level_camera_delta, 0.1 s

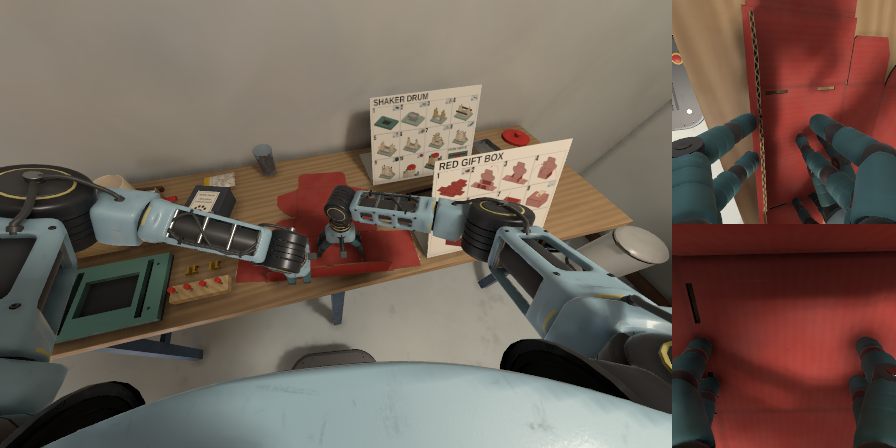R 12 636 338, 0 100 0, -100 0 -9, 112, tips 19 -66 131, 19 66 131, -19 66 131, -19 -66 131. L -96 566 255, -3 94 33, -9 -34 94, 41, tips 19 28 131, 19 -29 131, -19 -29 131, -19 28 131. Base. Head -5 56. Camera 650, 0 83 56, 100 0 0

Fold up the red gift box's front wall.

R502512498499500500490t500505501i500493503m500496501r500506502 L497506533499500500485t500500499i500505499m500506499r500500500 B500500500
